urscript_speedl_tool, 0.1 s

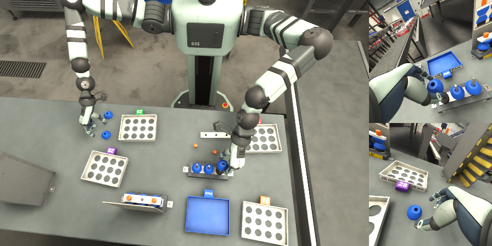R -410 842 386, 33 91 -24, -58 -1 -82, 38, tips 12 4 104, 13 74 105, 6 36 62, -8 33 55. L 105 768 201, -40 92 -4, -17 -3 99, 23, tips 13 -15 104, 12 -64 105, 5 -37 56, -8 -35 50. Base. Camera 1771, -4 90 43, 100 4 0

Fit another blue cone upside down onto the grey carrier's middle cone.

speedl(in_tool([0.009, -0.003, 0.005, 0.00, 0.00, 0.00]), a=5) # right
rq_move(133) # right
set_thumb([0.000, 0.000, 0.000]) # right
set_index([0.000, 0.000, 0.000]) # right
set_middle([0.000, 0.000, 0.000]) # right
set_ring([0.000, 0.000, 0.000]) # right
speedl(in_tool([0.000, 0.000, 0.000, 0.00, 0.00, 0.00]), a=5) # left
rq_move(231) # left
set_thumb([0.000, 0.000, 0.000]) # left
set_index([0.002, 0.011, 0.005]) # left
set_middle([0.000, 0.000, 0.000]) # left
set_ring([0.000, 0.000, 0.000]) # left
set_base([0.000, 0.000, 0.00])
